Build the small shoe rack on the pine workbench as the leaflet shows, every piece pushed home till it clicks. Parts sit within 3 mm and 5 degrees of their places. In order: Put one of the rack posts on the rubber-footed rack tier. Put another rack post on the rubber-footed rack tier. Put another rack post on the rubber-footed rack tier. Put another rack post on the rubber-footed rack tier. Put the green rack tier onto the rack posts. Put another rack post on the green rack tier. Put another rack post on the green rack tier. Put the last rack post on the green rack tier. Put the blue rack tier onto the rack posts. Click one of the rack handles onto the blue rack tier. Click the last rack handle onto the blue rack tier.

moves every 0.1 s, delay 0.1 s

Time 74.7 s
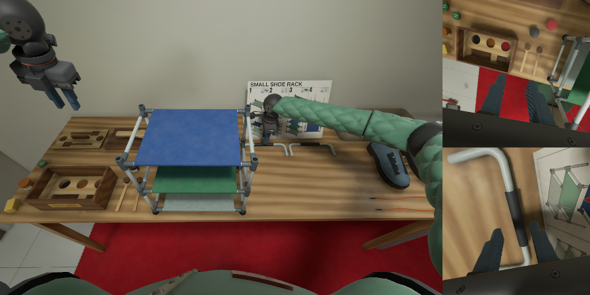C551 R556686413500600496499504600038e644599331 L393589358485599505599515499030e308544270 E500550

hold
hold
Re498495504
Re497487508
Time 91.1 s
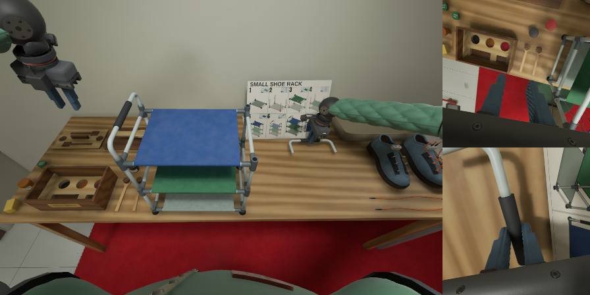C551 R612685411494600502493498600017e669575312 L393588358485599505599515499030e308544270 E500550

R459452476513486514500e521487469
R459452476513486515500e519491469
R459452476514486515500e517492470
R458452476514485515500e514491474
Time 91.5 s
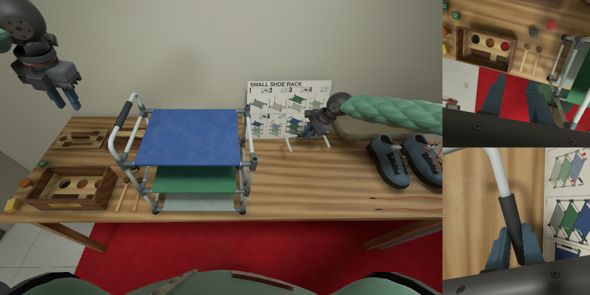C551 R596665402474595517476476594017e678569298 L393588358485599505599515499030e308544271 E500550

R458451475514485515500
R459452475513485515500
R458451475513485515500
R458450474514485515500
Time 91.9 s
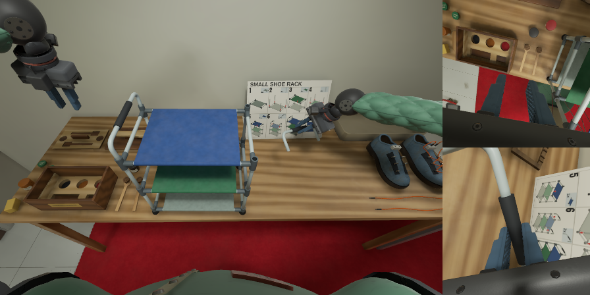C551 R579645392451583527465453581017e684566286 L393588358485599505599515499030e308544271 E500550

R459451474514485514500
R459450474513485514500e505497489
R459450474513485515500e502498494
R460450474514486515500e502501494
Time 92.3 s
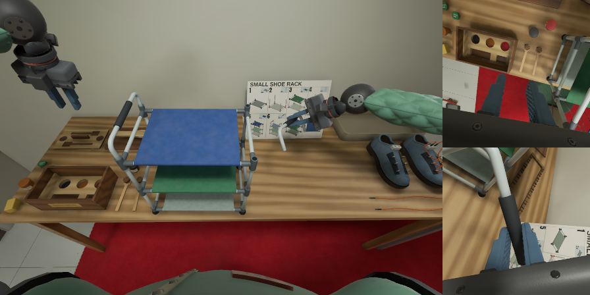C551 R562624382430566529461431561017e687565279 L393588358485599505599515499030e308544271 E500550

R460450473514486515500e500504498
R459449472514485515500e499503503
R459448472514485515500
R461449473513485515500
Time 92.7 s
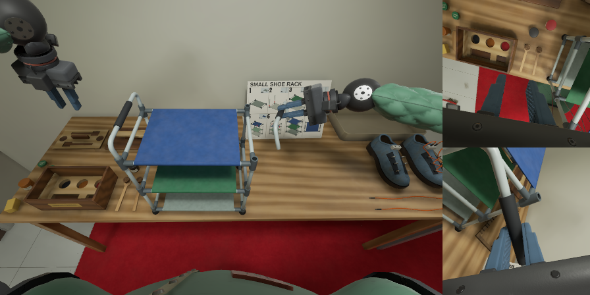C551 R545603371414545524466414538017e688564277 L393588358485599505599515499030e308544271 E500550

R460450471513485515500
R460454471514485515500
R461467470514486515500
R465483473513486514500e486533522
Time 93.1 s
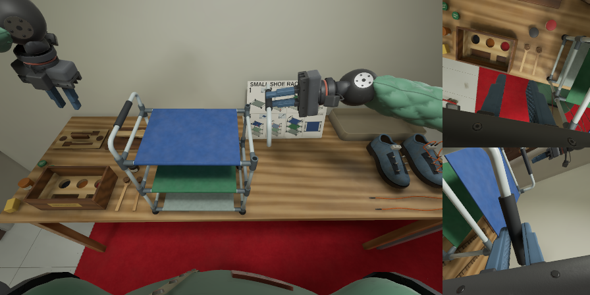C551 R529583360403523511479403514017e686570281 L393588358485599505599515499030e308544271 E500550

R476498480509490511500e487533516
R486505488506493507500e490530510
R495506494
R498502497
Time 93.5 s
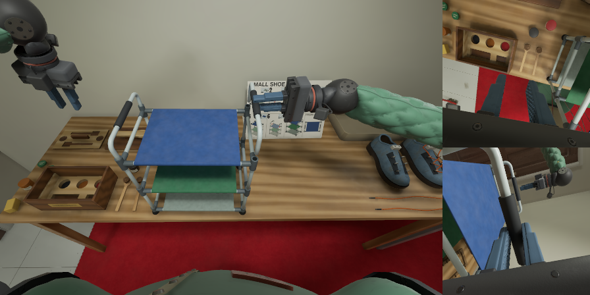C551 R520582353400510500490400501017e682582286 L393588358485599505599515499030e308544271 E500550

hold
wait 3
R501501499
hold
R501501499501500501500
